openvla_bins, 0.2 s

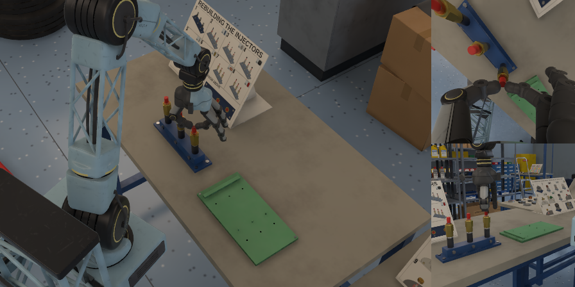R -68 -52 1762, -1 68 74, 99 8 -7, 6, tips 0 -17 158, 30 94 176, 0 13 161, -30 95 176. Camera 1434, 0 -67 -74

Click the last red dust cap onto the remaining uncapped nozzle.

128 131 131 128 128 128 0 128 128 128 128 128 128 128 128 128 128 128 128
